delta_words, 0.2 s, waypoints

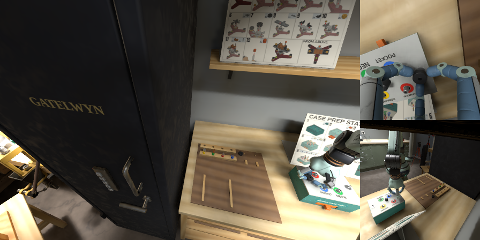R 597 615 299, 0 100 0, -45 0 89, 29, tips 0 -22 132, 20 11 132, -20 11 133. Base. Camera 1567, 0 65 76, 100 0 0

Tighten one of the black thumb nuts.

R right 0 ccw 28 close 1t500501500i500500500m500500500 B500500500
